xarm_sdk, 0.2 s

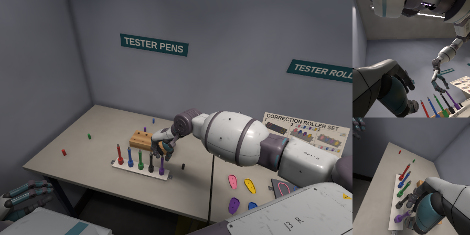R 571 -178 994, -4 -11 -99, 40 91 -11, 22, tips 21 37 153, 34 79 155, 9 79 155. L 293 177 966, 78 -57 -26, -21 15 -96, 30, tips 22 -33 154, 30 -83 155, 6 -84 154. Base. Camera 74 -304 1598, 79 13 -60, 23 -97 8
right.set_servo_cartesian([570.9, -178.3, 994.5, -173.5, 0.4, 156.6])
right.set_gripper_position(156)
right.move_thumb(20.9, 36.9, 152.9)
right.move_index(33.8, 79.2, 154.7)
right.move_middle(9.0, 79.2, 154.8)
left.set_servo_cartesian([292.6, 177.2, 965.9, -105.2, -0.3, -126.2])
left.set_gripper_position(212)
left.move_thumb(21.6, -33.2, 153.7)
left.move_index(29.6, -82.9, 154.5)
left.move_middle(6.0, -83.5, 154.4)
base.move(0.0, 0.0, 0.0)

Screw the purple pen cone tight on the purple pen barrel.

right.set_servo_cartesian([572.6, -178.3, 995.3, -173.6, -0.3, 173.6])
right.set_gripper_position(155)
right.move_thumb(21.0, 36.6, 152.8)
right.move_index(33.8, 79.0, 154.6)
right.move_middle(9.0, 79.1, 154.8)
left.set_servo_cartesian([292.6, 177.0, 966.1, -105.2, -0.3, -126.2])
left.set_gripper_position(213)
left.move_thumb(21.8, -33.2, 153.7)
left.move_index(29.6, -83.2, 154.2)
left.move_middle(5.6, -83.5, 154.4)
base.move(0.0, -0.2, 0.0)
